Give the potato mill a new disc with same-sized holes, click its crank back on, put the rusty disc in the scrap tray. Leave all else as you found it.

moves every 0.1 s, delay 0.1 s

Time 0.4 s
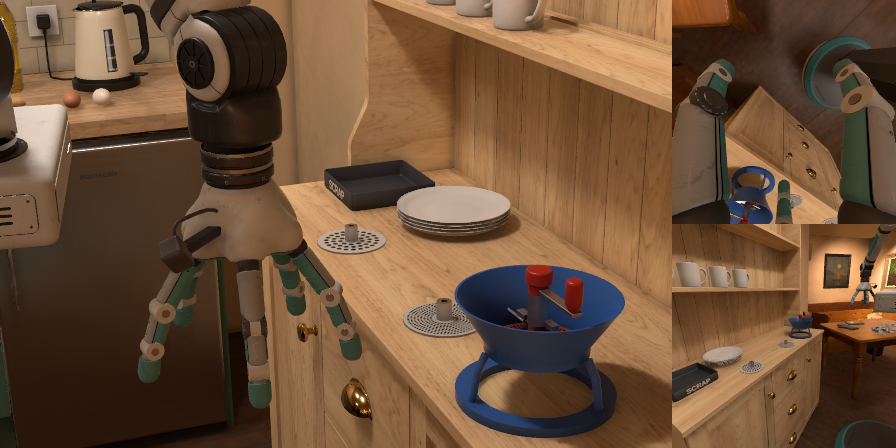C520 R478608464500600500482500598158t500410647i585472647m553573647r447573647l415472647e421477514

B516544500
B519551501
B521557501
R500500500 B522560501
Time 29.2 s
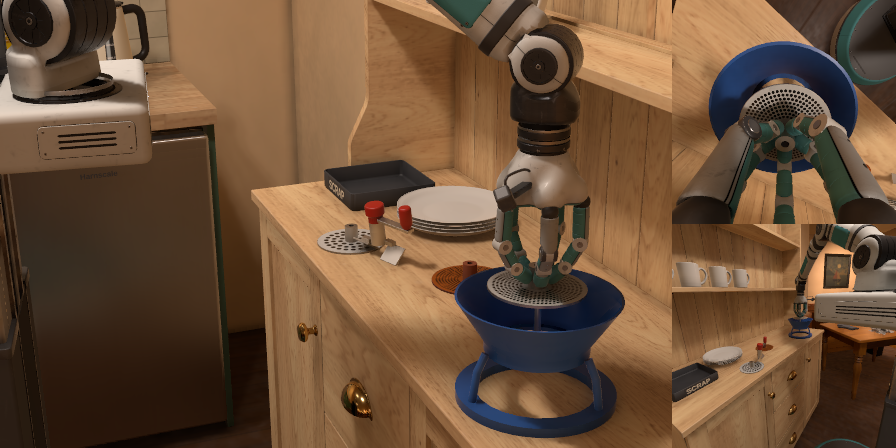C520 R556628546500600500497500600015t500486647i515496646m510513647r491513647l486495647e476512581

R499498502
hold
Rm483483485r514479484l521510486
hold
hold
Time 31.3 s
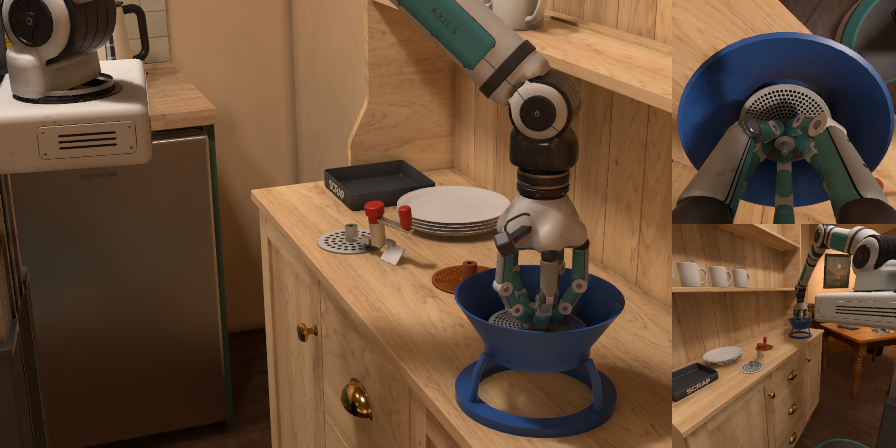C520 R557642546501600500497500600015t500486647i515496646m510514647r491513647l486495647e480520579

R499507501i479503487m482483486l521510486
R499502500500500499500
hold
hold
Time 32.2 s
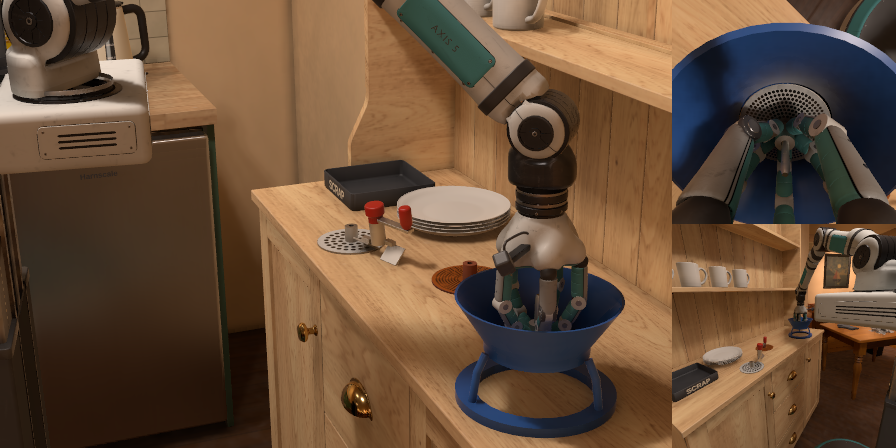C520 R557646546501600500497500600018t500485648i517495647m511514648r490514648l485495648e481522578

R499497500t500500499i500500499m500501499r500500499l500500499
R499496500t500499499i500499499r499500499l499500499
R499489500t500495499i504498499m502504499r497503499l495499499
R499481501t500491499i509496500m504507499r495507499l492498499
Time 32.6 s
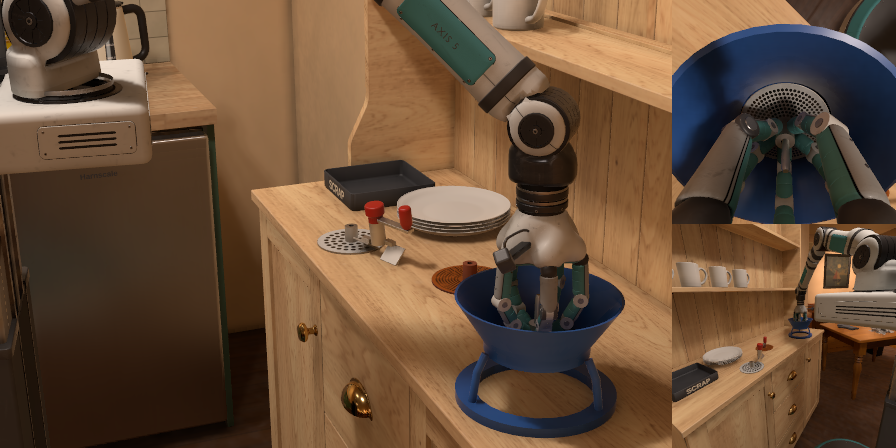C520 R557645546501600500497500600020t500483647i518495646m512516647r489515647l483494647e481522578

R499470501t500489500i512496501m506508500r494508500l491497500
R498464502t500489500i512496501m507509500r494509500l490496500
R494464509m504505500r496506500
R490467519501500500500i503499500
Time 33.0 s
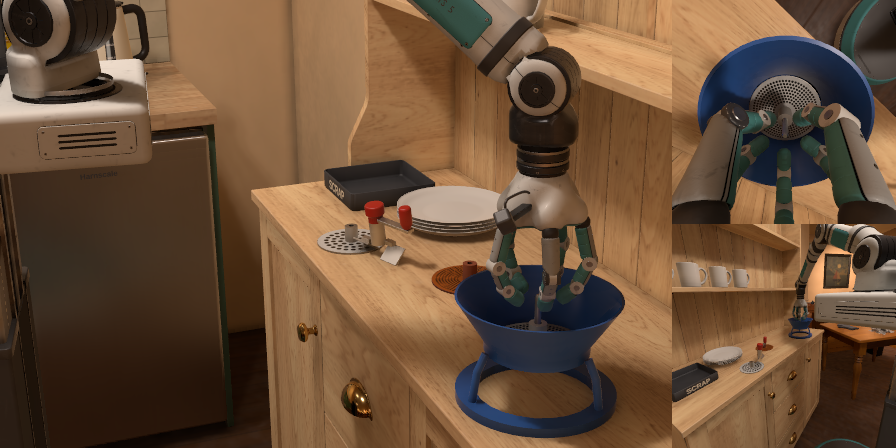C520 R557632547502600500497500600043t500471646i530490646m518525646r483524646l473491646e478515580

R485468534i499500500r499501500
R480467545501500499500l499500500
R476471553501500499500
R475478556502500499500
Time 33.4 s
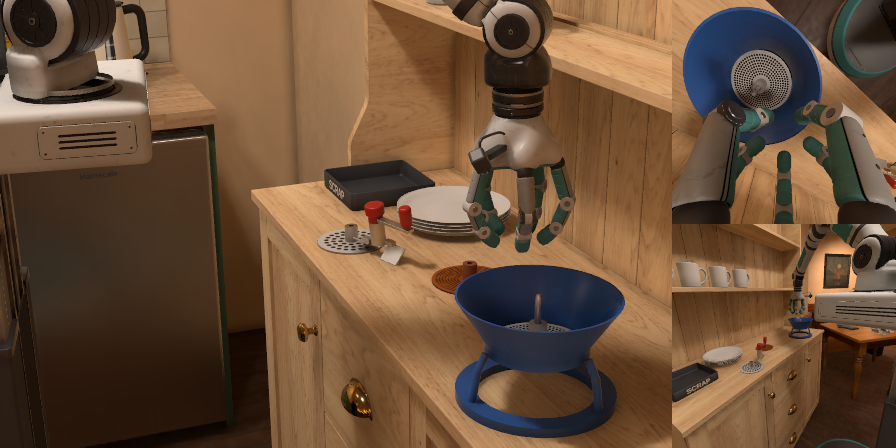C520 R551619563503600501497499600047t500468646i530490646m519526646r482525646l470490646e470501588

R474487558
R474493558502500499500
R474500558
R473506558502500499500
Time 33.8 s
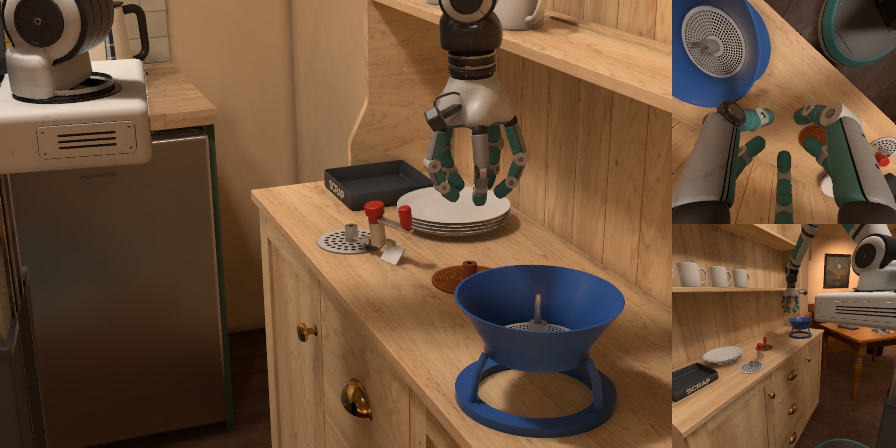C520 R541614588505600503497497600047t500468646i530490646m519526646r482525646l470490646e460489599

R474512557
R474516556502499499500
R475519556
R475521555502500499500
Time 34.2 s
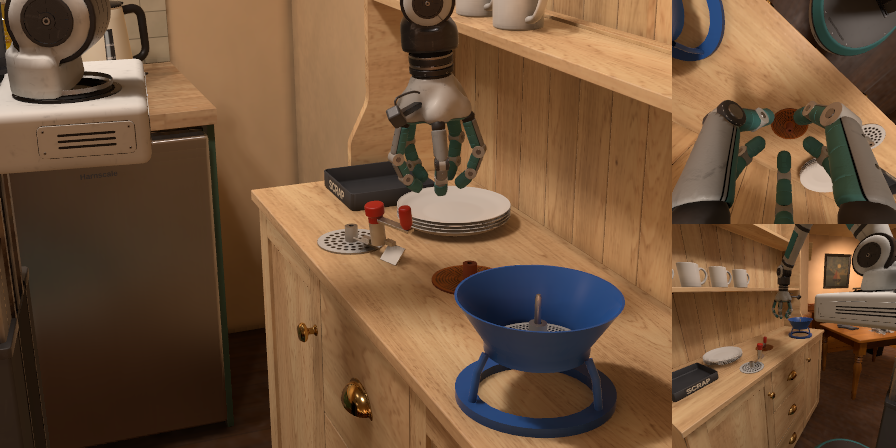C520 R531620614506600504496496600047t500468646i530490646m519526646r482525646l470490646e456485609

R475521555502500499500
R475521554502500499500
R475520555502500499500
R475518555
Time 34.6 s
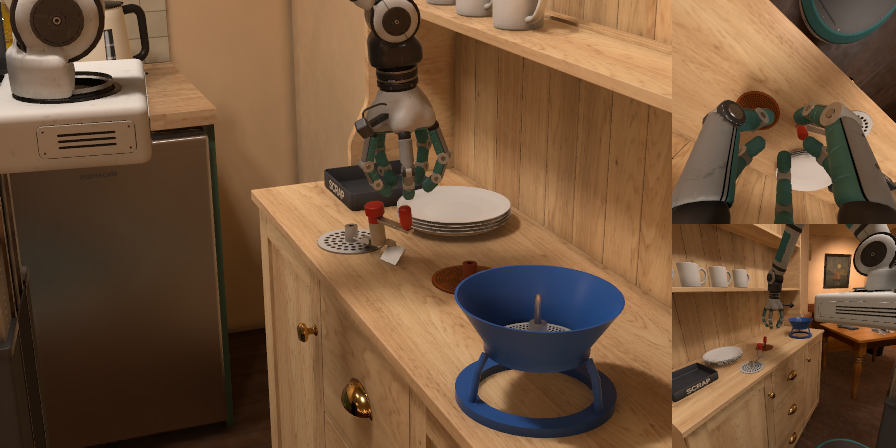C520 R522629639508600506496494600047t500468646i530490646m519526646r482525646l470490646e456485620

R476515553502499499500
R478513548
R484510535502500499500
R490507521
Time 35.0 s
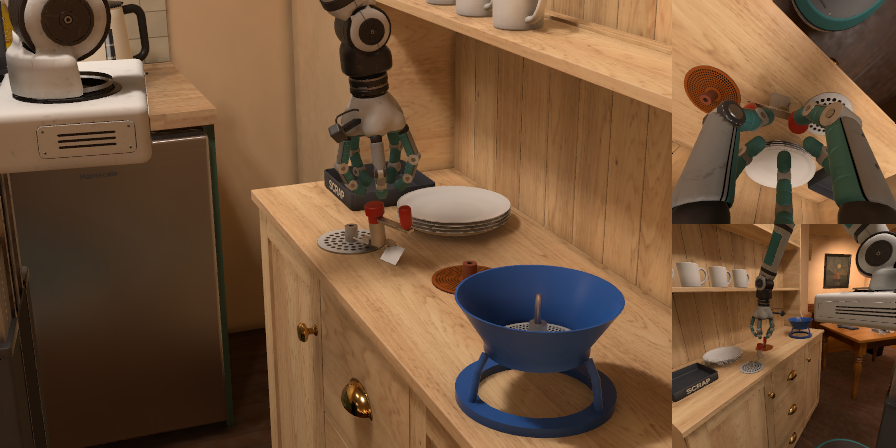C520 R513636661509599507496493600047t500468646i530490646m519526646r482525646l470490646e456488632

R495503509
hold
hold
hold
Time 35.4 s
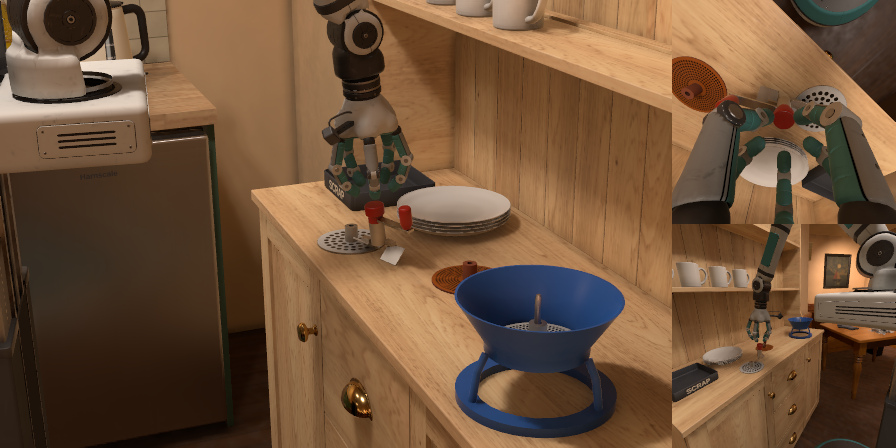C520 R511638666510599508496492600047t500468646i530490646m519526646r482525646l470490646e456490635

hold
hold
R500499497
hold
hold
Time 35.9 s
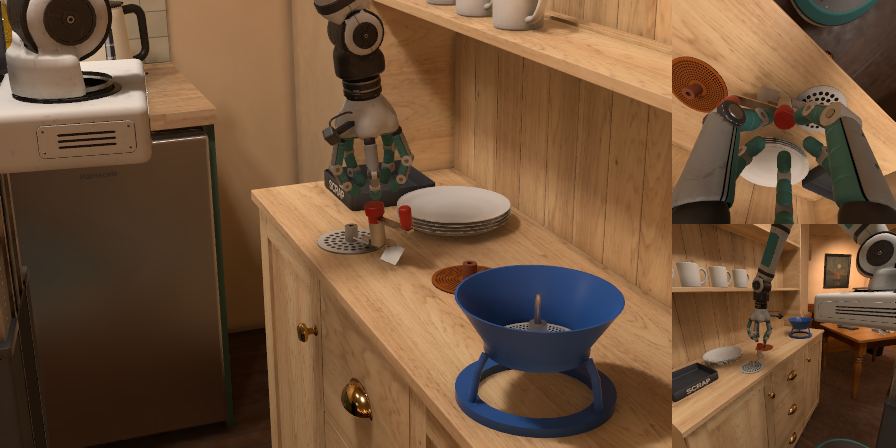C520 R512638665510599508496492600047t500468646i530490646m519526646r482525646l470490646e456489635

hold
R498504499t500503500i497501500m498498500r502498500l503501500
R498510499500499499500t500504500i496501500m498497500r502496500l504502500
R499517499t500504500i496502500m498496500r502496500l504502500
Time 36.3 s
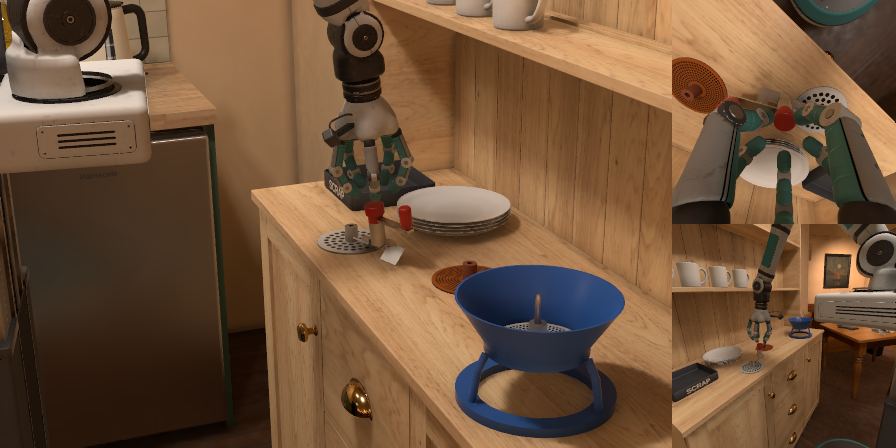C520 R511639665510599508496492600045t500470646i529491646m518525646r482525646l471491646e457490635

R500521500t500504500i496502500m498496500r503496500l505501500
R500518500t500504500i496502500m497496500r503496500l505501500
R500512500t500504500i495501500m497497500r503496500l505501500
R500506499t500504500i495501500m497497500r503496500l505502500
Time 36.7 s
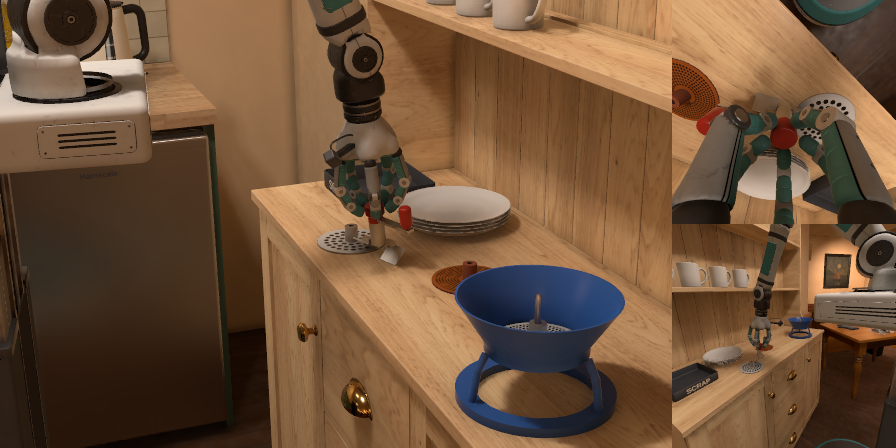C520 R512647666510599508495492600034t500475646i524493647m515521646r485520647l477492647e462495638

Rt500504500i495501500m497496500r503496500l505502500
R499499499t500499500i499500500r501498500l500500499
Rt500501500i498500499m500499500l502500499
Rt500509496i488504494m494491495r507490494l513504494
Rt500517492i477508487m487483488r514482487l523508487
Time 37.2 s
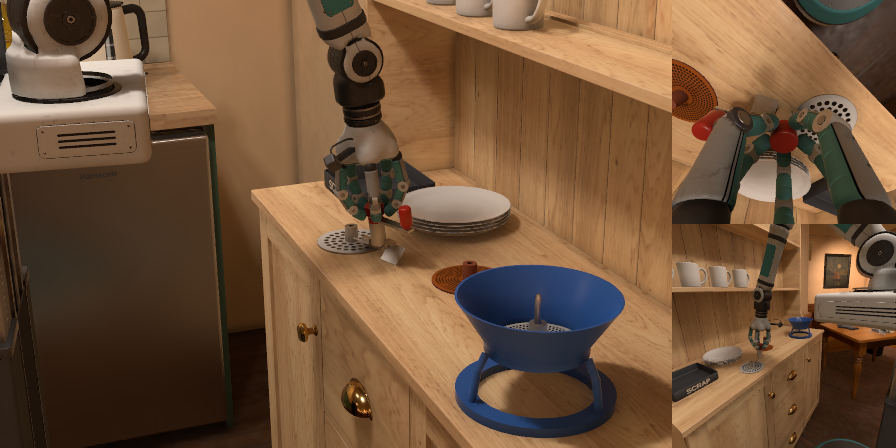C520 R512648666510599508495492600029t500476647i522493647m513518647r487518647l478493647e463496639

R499498498t500522487i471510480m483477481r518476480l529510480
R500492497t500520488l528509481
R502483493499501500500i471508481
R506473482499502500500
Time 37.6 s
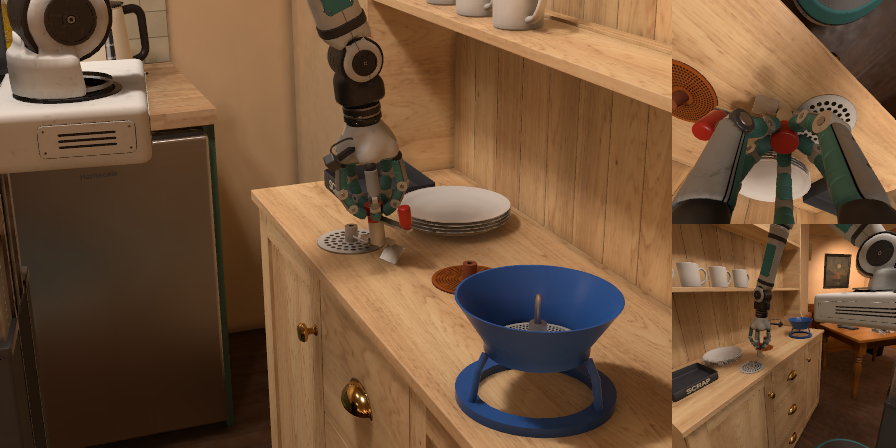C520 R512647665510599508495492600025t500479646i520494646m512517646r488516646l481494646e462495638

R510466469500503501500
R515462458500504501500
R518462451499505502500
R519465447498505502500
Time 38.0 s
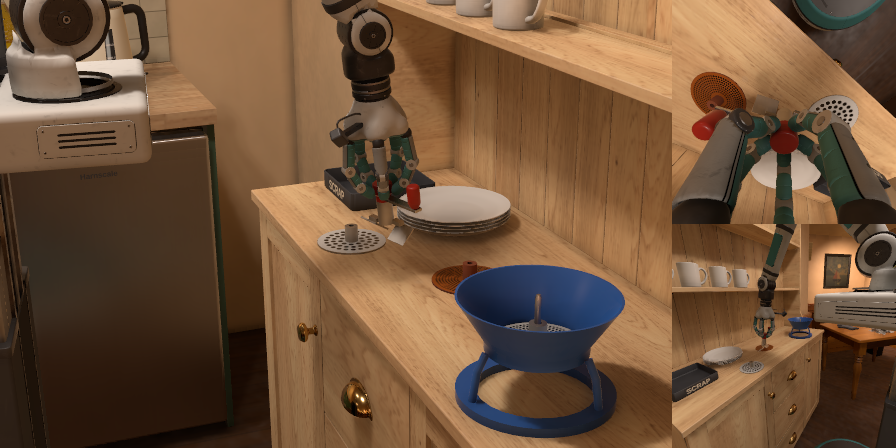C520 R516634653510599507499493600025t500479646i520494646m512517646r488516646l481494646e456487629

R520468445498504501500
R520471443499504501500
R521473442499505502500
R521475442498505502500
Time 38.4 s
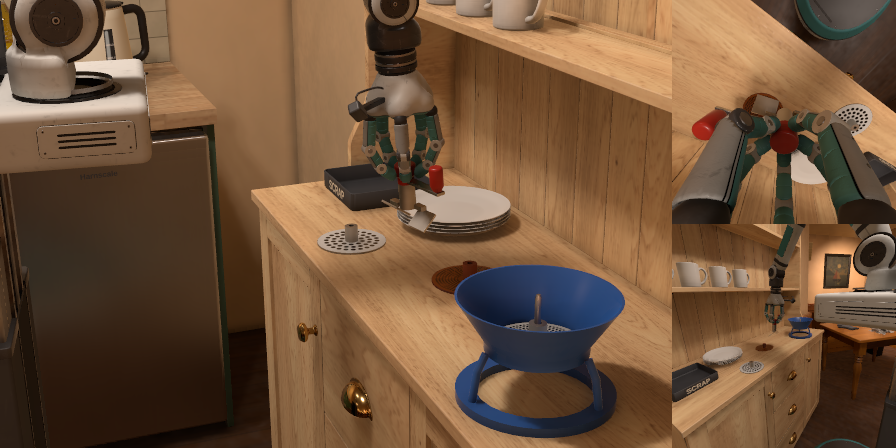C520 R523620630508600505506494600025t500479646i520494646m512517646r488516646l481494646e451482617

R521477441498505502500
R522479441498505501500
R522481440498505501500
R522482440499504501500
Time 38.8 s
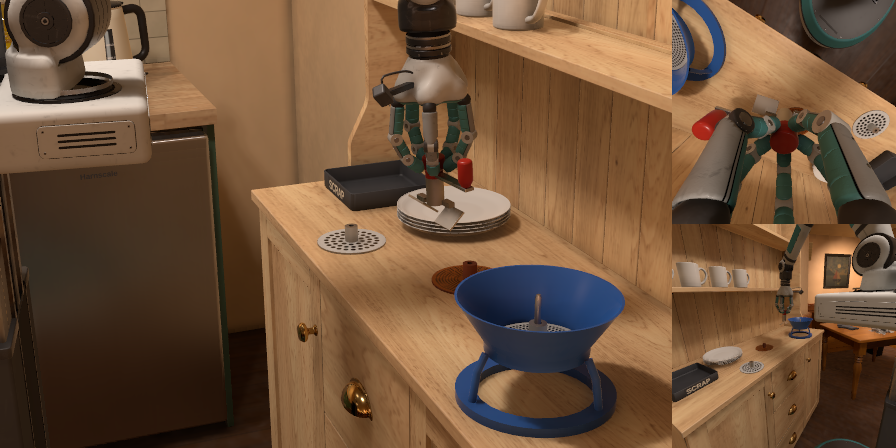C520 R532611604505600503514496599025t500479646i520494646m512517646r488516646l481494646e451482607

R522484440499504502500
R524487440498505502500m485477483r517477482l528507482
R525492441498505501500
R526500443499504501500
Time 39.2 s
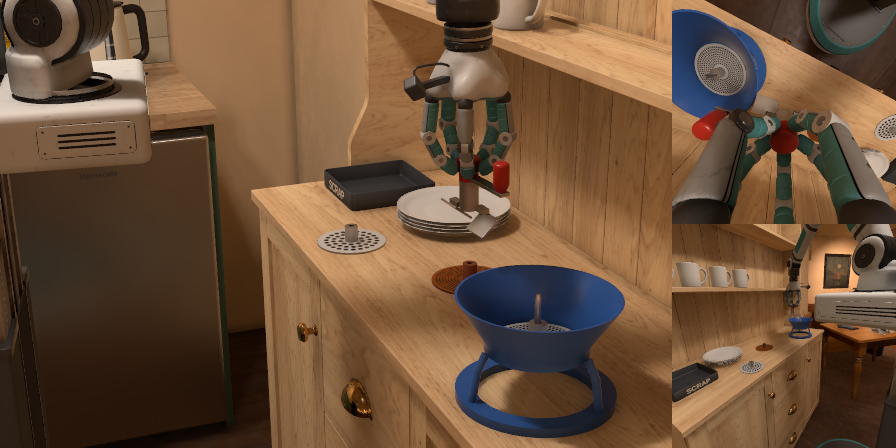C520 R540605581503600502519497598025t500479646i520494646m512517646r488516646l481494646e456486598

R526509445499504501500
R526522452498503501500
R523529462498502500500
R517527476
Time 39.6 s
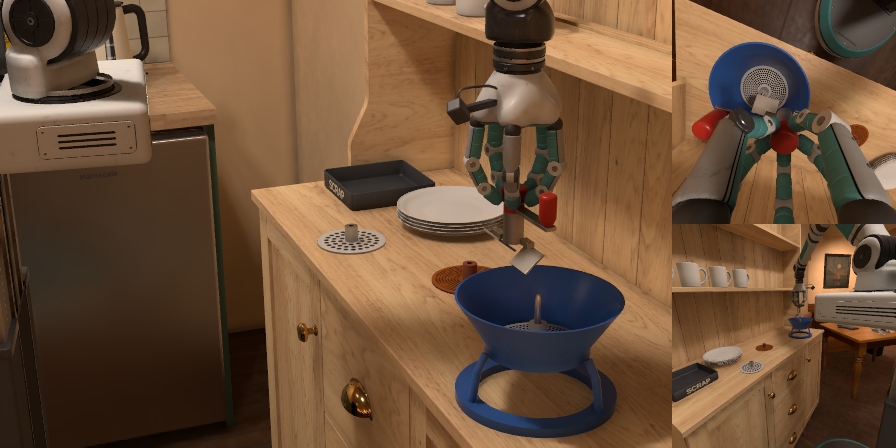C520 R552608554500600501526499597025t500479646i520494646m512517646r488516646l481494646e467498586

R509518487499501499500
R503508496
R500501500
hold
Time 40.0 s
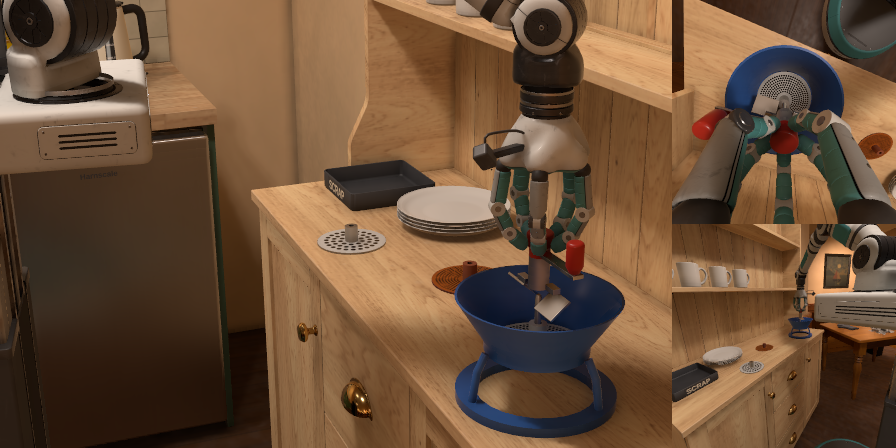C520 R557617546500600500527500596025t500479646i520494646m512517646r488516646l481494646e473507582

hold
hold
hold
R499498502
hold
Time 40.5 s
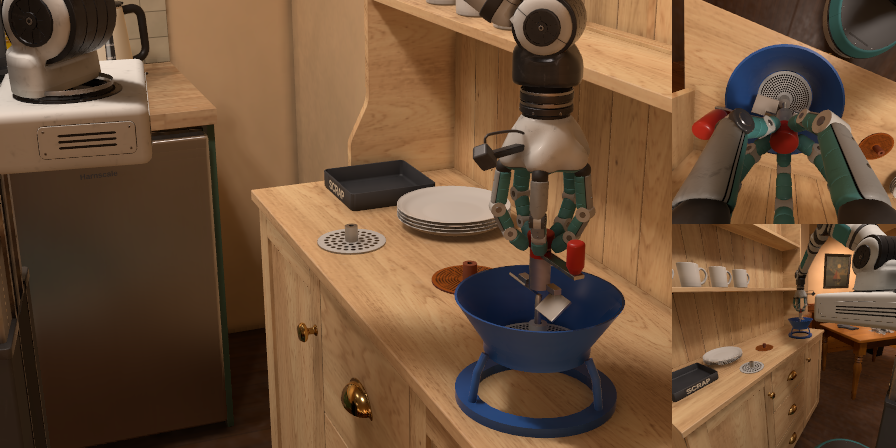C520 R557617546500600500527500596025t500479646i520494646m512517646r488516646l481494646e473507582

R498498502
hold
hold
hold
R499500500
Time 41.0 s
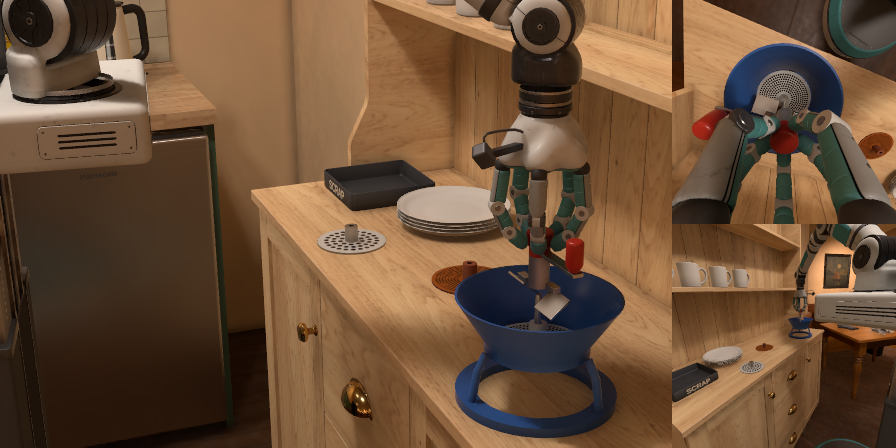C520 R557617547500600500527500596025t500479646i520494646m512517646r488516646l481494646e473507582

R500502500500499500500t500520488i471507481
R500504500499499500500
R499504500
R499504500
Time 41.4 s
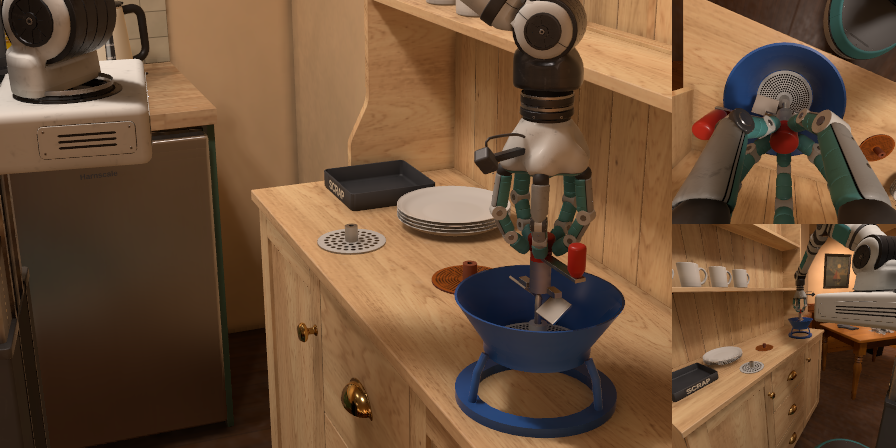C520 R557619547500600499526501596025t500479646i520493646m512517646r488516646l481494646e474508582

R499504500
R499505500
R498504501
R499502501
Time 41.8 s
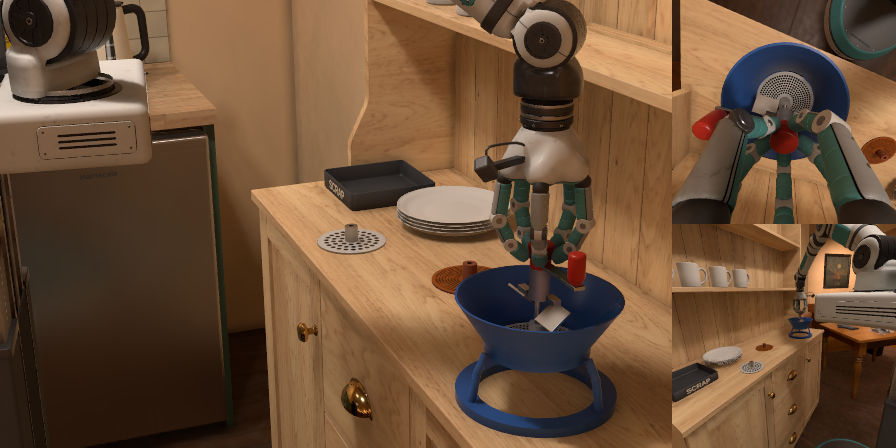C520 R557621547500600499526501596025t500479646i520493646m512517646r488516646l481494646e474509582

hold
hold
R499499500
R499504500
R499510501
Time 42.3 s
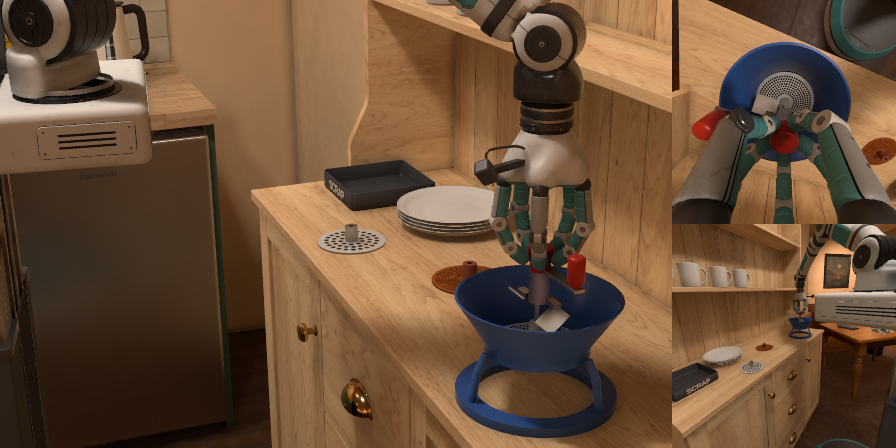C520 R557622547500600499526501596025t500479646i520493646m512517646r488516646l481494646e475509582

R499514501
R499514500
R499514500
R499513501
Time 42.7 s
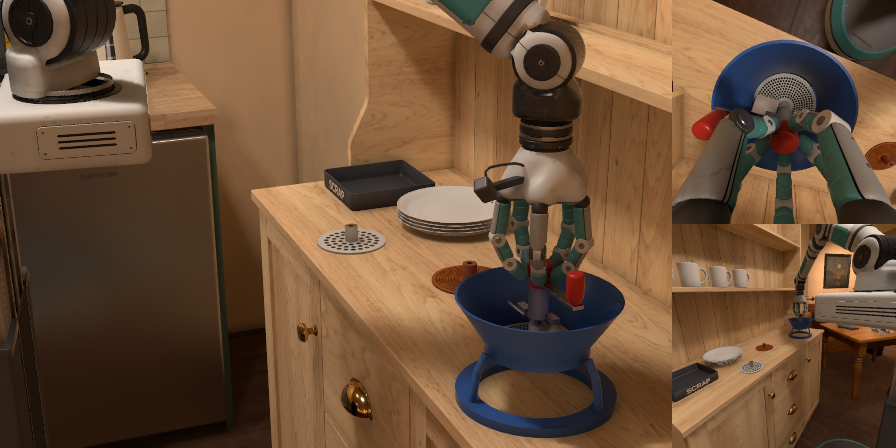C520 R557628547500600499526501596025t500479646i520493646m512517646r488516646l481494646e476512581

R499513501
R499518501i472509481m484478482l528509481
hold
hold
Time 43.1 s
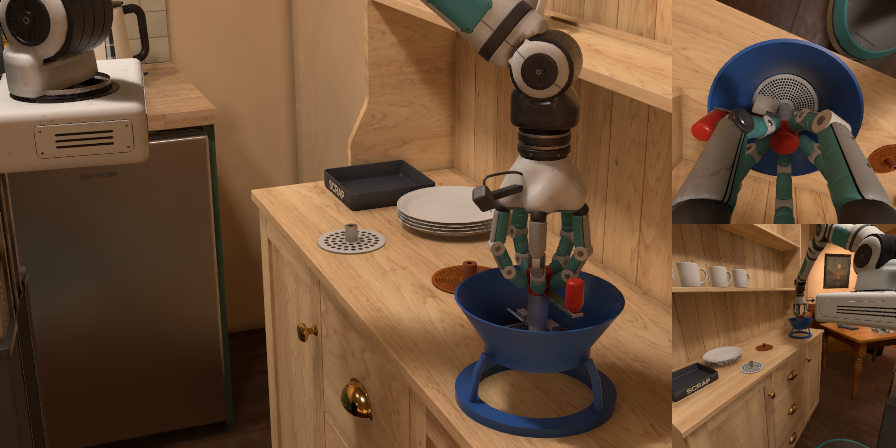C520 R557630547501600498527501596025t500479646i520493646m512517645r489516646l481494646e477514581

R499510501
R499503501
R499499501
R499496501
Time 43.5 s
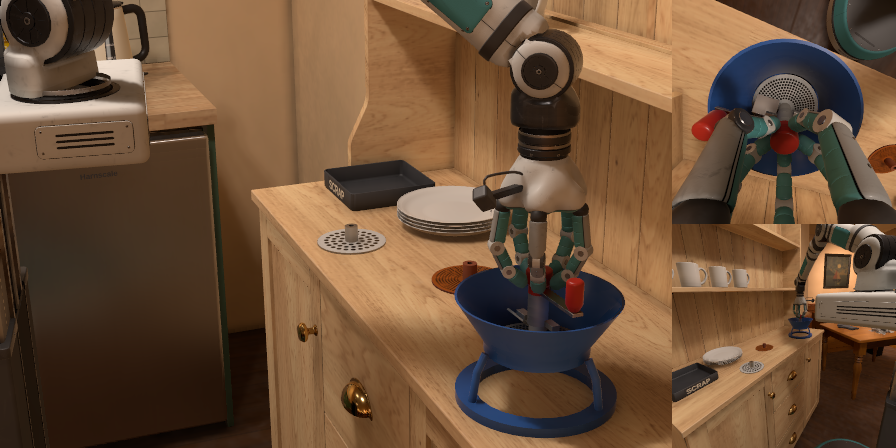C520 R557629547500600498527501596025t500479646i520494646m512517645r489516646l481494646e477513581

hold
hold
R499496501
hold
hold
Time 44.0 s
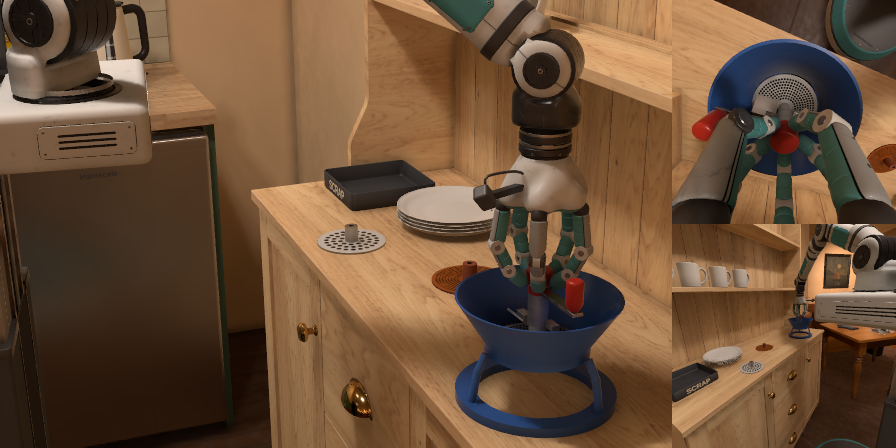C520 R557629547500600499526501596025t500479646i520494646m512517645r489516646l481494646e477513581

Rt500510495i485505492m491488493r509487492l515505492
R500495501t500499500i499500500m500499500r500499500l501500500
Ri501500500m500501500r500501500l499500500
R499495501
Rt500500499i499500499m500500499r500501499l499500499
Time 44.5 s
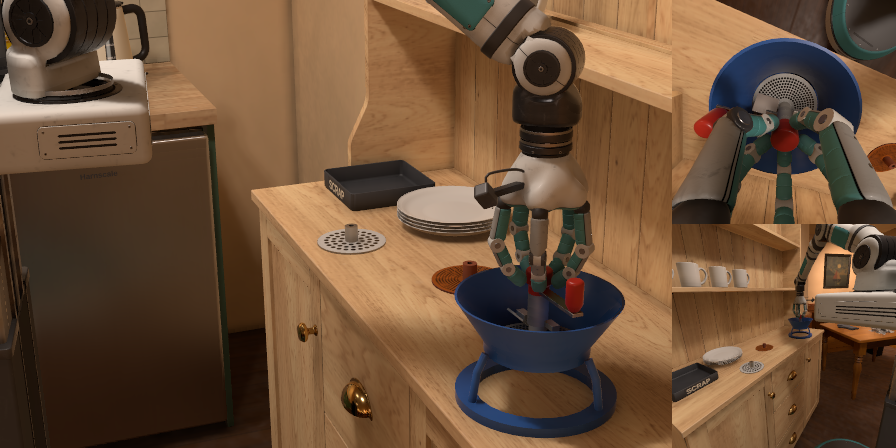C520 R557628547500600499526501596028t500477646i523493647m513518646r488517646l480494647e477512581

R498497500i499500499m501500499r499501499
R499491500t500496500i503499499m503504500r497504500l495498500
R499484501t500493500i506498499m504505500r495505500l493498500
R497480506t500495501i505498500m503505501r496505501l494498501
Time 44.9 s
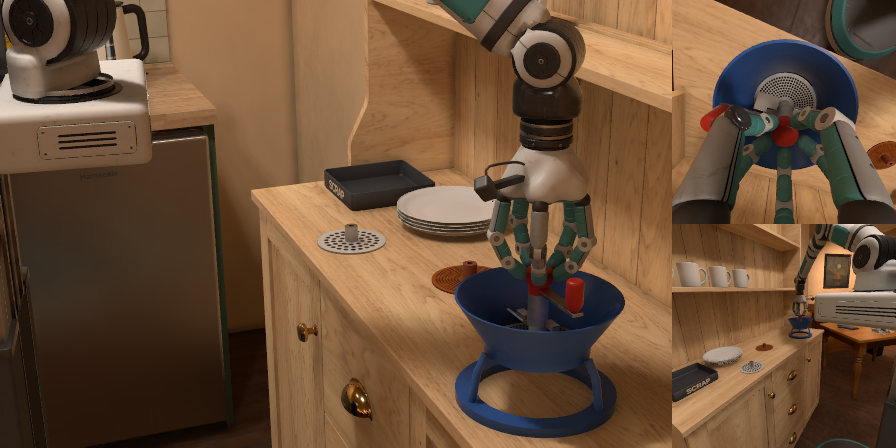C520 R557626547500600499526501596033t500475646i524493646m515520645r486519646l477493646e476511581

R495479513
R494476526501499499500
R491477540501499498500l499499500
R489483550501500497500
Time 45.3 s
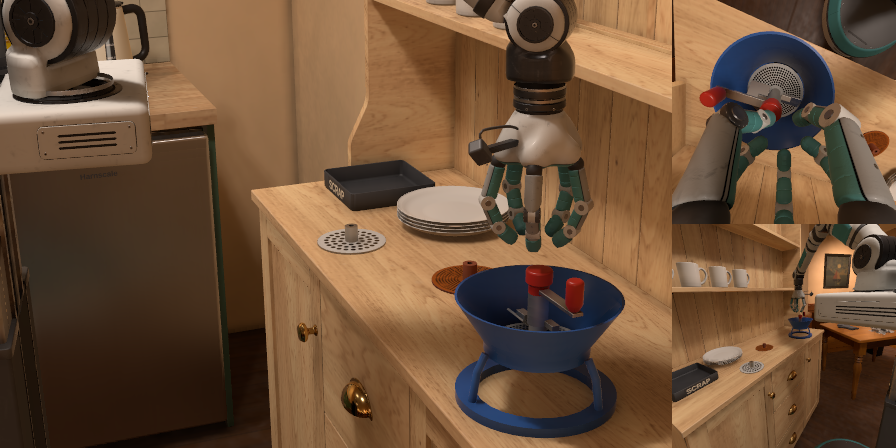C520 R556616555502600499526500597042t500471647i528491646m517524646r483523646l473492647e472505585

R488491556
R488502558502500498500
R489512557502500497500
R490521554502500497500
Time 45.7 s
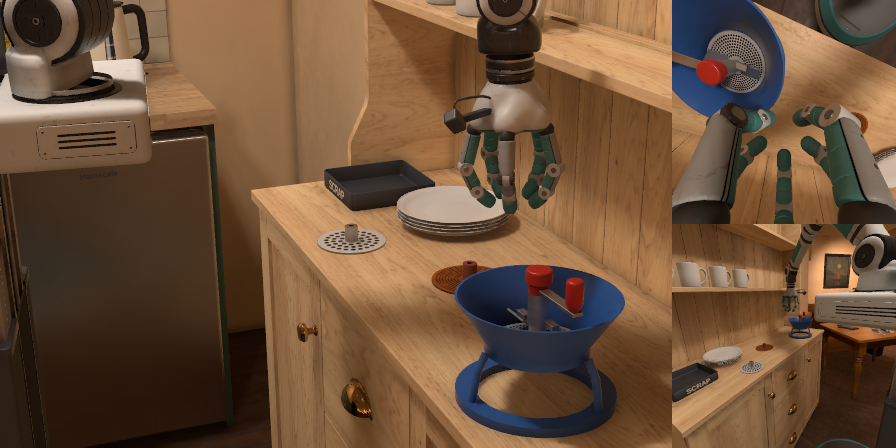C520 R552615579505600501526498597042t500471647i528491646m517524646r483523646l472491647e467495596

R491526551502500498500
R491531549502500498500
R491534547501500498500
R491536546501500497500
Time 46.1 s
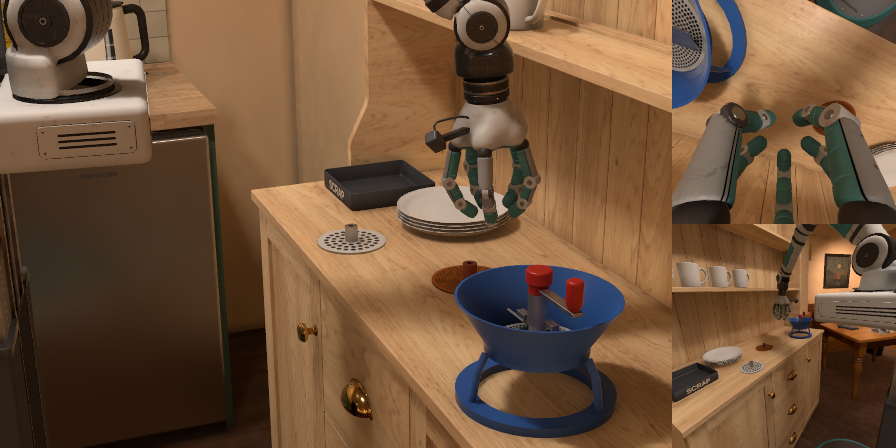C520 R550627601509600502526495596042t500471647i528491646m517524646r483523646l472491647e469495604

R492537545502500497500
R492536545
R492534545501500498500
R492531544501500498500
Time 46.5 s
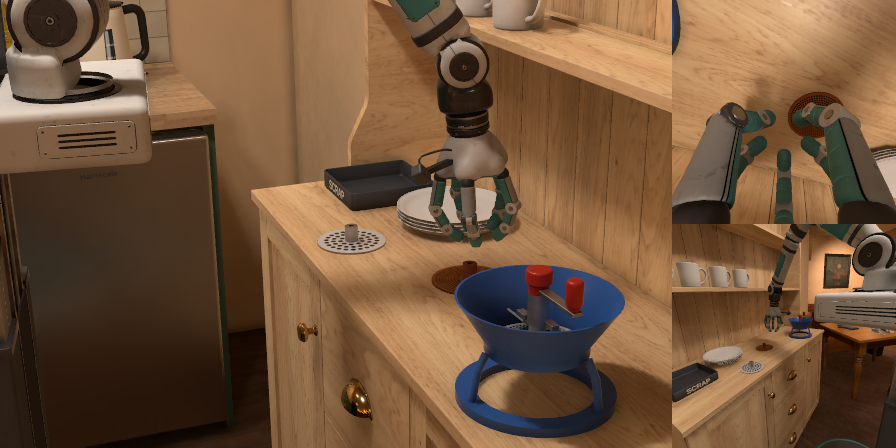C520 R548643622512599503526494596042t500471647i528491646m517524646r483523646l472491647e474501614

R492527540502500498500
R494519529
R496511517
R498504507
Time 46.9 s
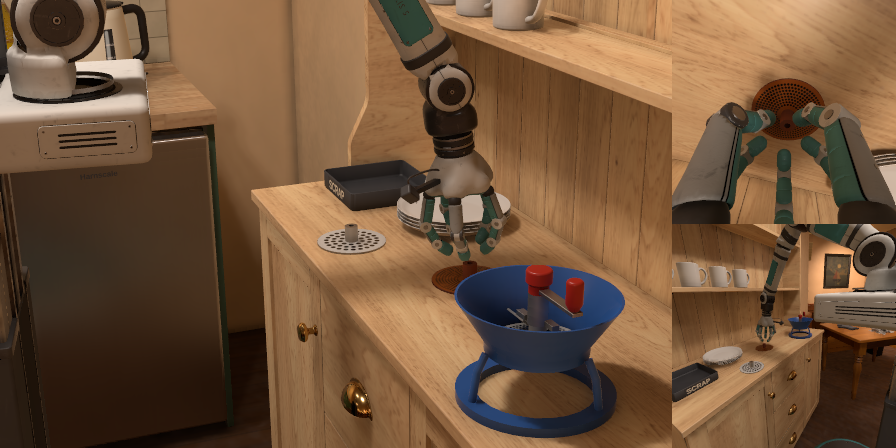C520 R546654637514599505526492596042t500471647i528491646m517524646r483523646l472491647e479508623

R499501502
hold
hold
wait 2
R499499497
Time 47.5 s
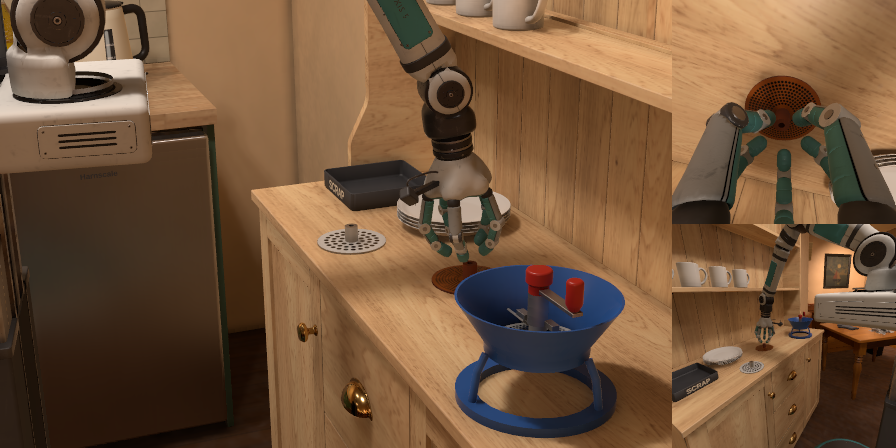C520 R546655639514599505526491596042t500471647i528491646m517524646r483523646l472491647e479509624

R500499497
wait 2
R499499499
hold
R499501499500500499500t500504500i498500500m499498500r501498500l503501500
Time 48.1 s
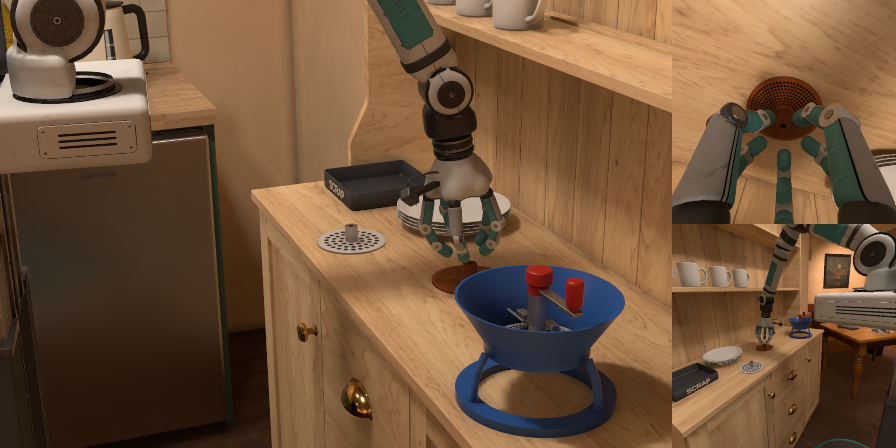C520 R546655638514599505526491596042t500471647i528491646m517524646r483523646l472491647e479509624

R500505499t500505500i496501500m498497500r503496500l505502500
R500510499t500505500m498497500
R502516499t500505500i496501500m498497500r503496500l505502500
R502518500t500505500i496501500m498497500r503496500l505502500
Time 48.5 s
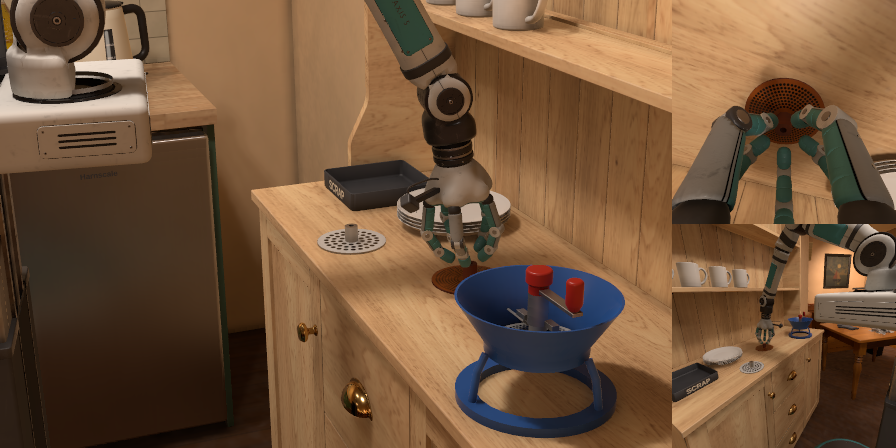C520 R546658638515599505526491596034t500476647i525492646m515521646r486520646l476492647e480511624

R501514500t500505500i496501500m498496500r503496500l505502500
R500508500500500499500t500505500i496502500m497496500r503496500l505502500
Rt500505500i496502500m497496500r503496500l505501500
Rt500506500i496502500m497496500r503496500l505501500
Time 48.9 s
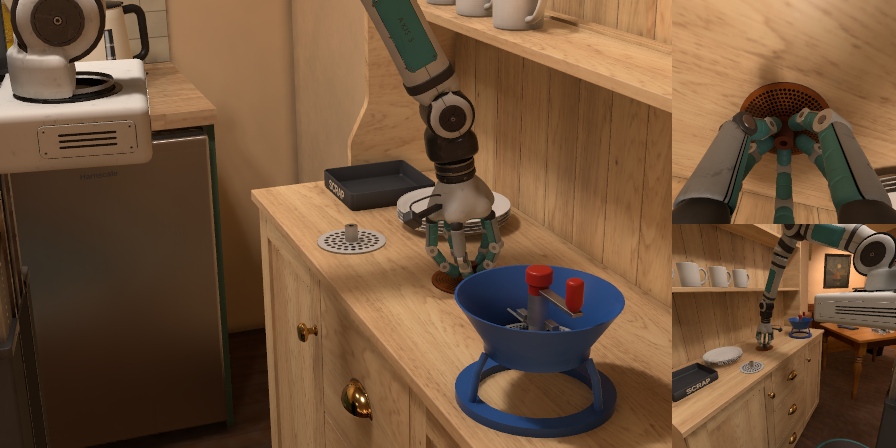C520 R547664638515599505526491596023t500482647i521493646m513517646r489516647l482494647e483516625

Rt500500499i496501500m497496500r503496500l506502500
Rt500499499i496501500m498498500r500499499l506502499
Ri496501500m500500499l501500499
Rt500504498i497501498m497496497r503495497l506502496
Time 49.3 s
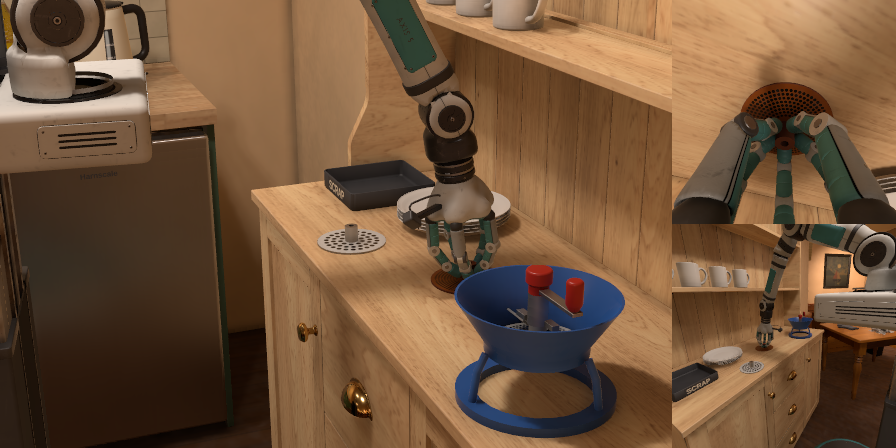C520 R547664638516599505526491596020t500483647i517494647m511515647r490514647l485495648e483516625

Rt500510496i489504493m491489493r509487493l514505492
Rt500513494i485505490m489485490r512484490l519506489
R499493500
R498486502t500511494r510485490l517507490
R495478512l516507490
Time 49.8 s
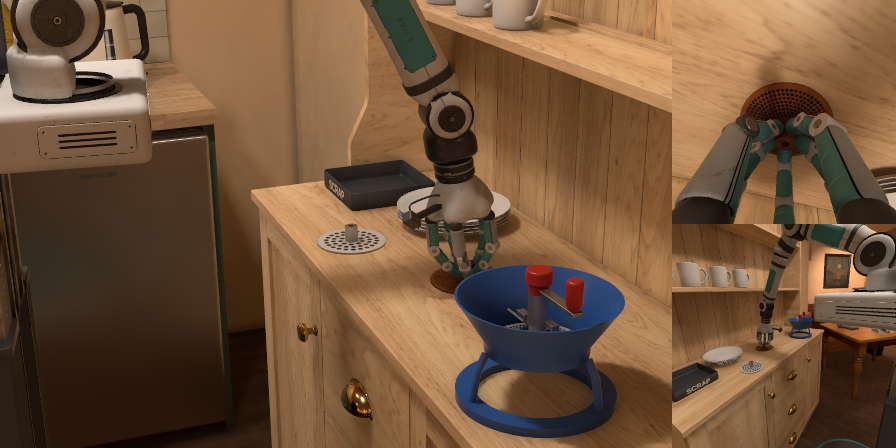C520 R547663638515599505526491596016t500485646i516495646m511514646r491513647l487495647e483515625

R491473525i484505491m489485490r510485489l517507489
R486471538500500501500t500513492i482505489m488484488r512483487l519508487
R482471547t500515492i480506488m486482487r513481486l521509486
R480475553t500515491i479506487m486481486r513480485l522509485
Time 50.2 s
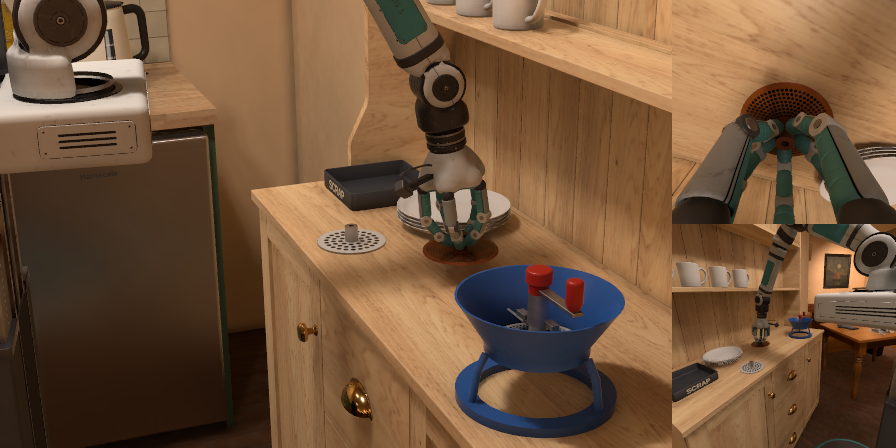C520 R544653649515599505526491596016t500485646i516495646m511514646r492513646l487495647e477508630

R479480555500500501500
R479485556t500515491
R479490556
R479494557500500501500
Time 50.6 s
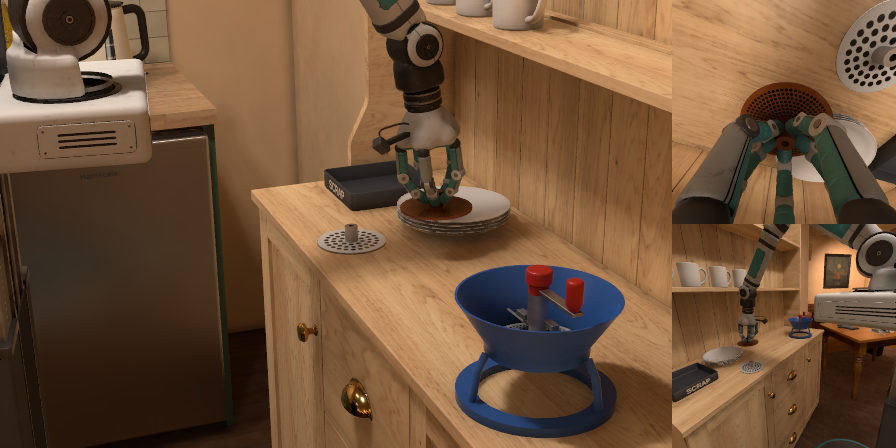C520 R536644673514599504526492596015t500485646i516495646m511514646r492513646l487495647e469503641

R479498557
R479501557
R479504557501499501500
R480506557
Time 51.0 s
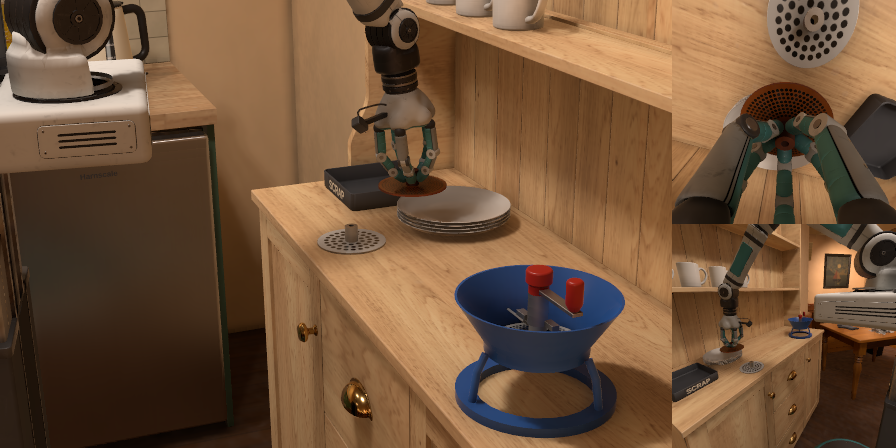C520 R528643699513599503526493596015t500485646i516495646m511514646r492513646l487495647e464507654

R480507557500500501500
R480508557
R481509557
R482509554
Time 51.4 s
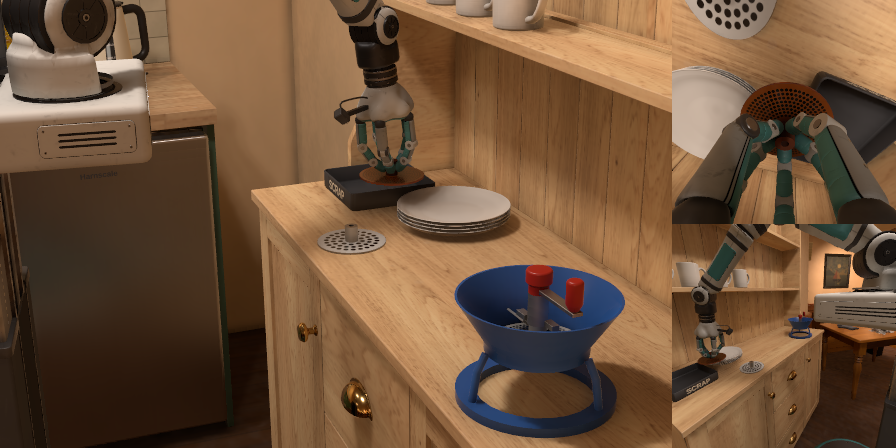C520 R521647725512599503526494596015t500485646i516495646m511514646r492513646l487495647e461517667

R483508549501500501500
R487506536
R492504522i480506488
R497501510
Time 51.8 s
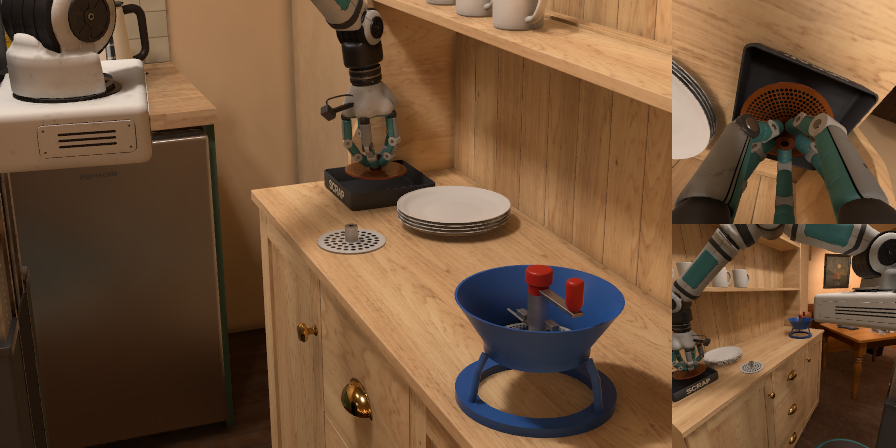C520 R515651746511599503526495596015t500485646i516495646m511514646r492513646l487495647e457530677

R498499502
hold
hold
R500506496
